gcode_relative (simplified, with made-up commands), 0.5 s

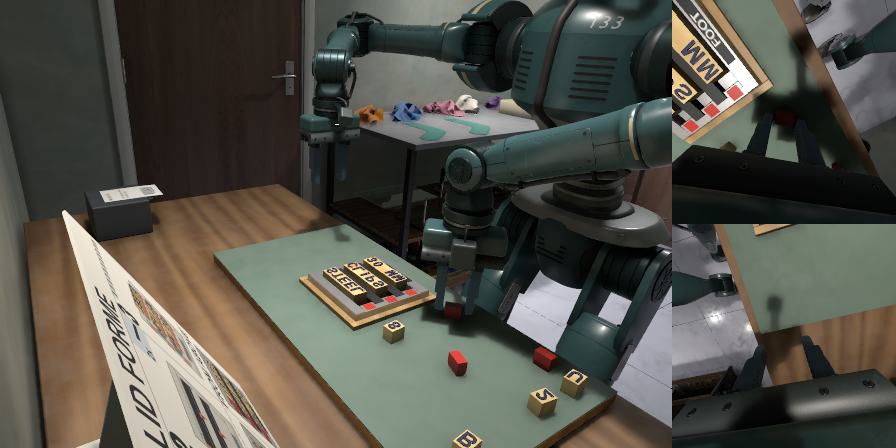R 402 -272 144, 0 0 -100, 100 3 0, 50. L 394 96 50, 0 0 -100, -70 71 0, 32. Base. Camera 868 521 423, -48 -79 -39, -86 51 4

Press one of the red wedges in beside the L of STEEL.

T2 G91 G1 X0.3 Y-0.2 Z-0.5 A0.0 B0.0 C0.0 S15.6
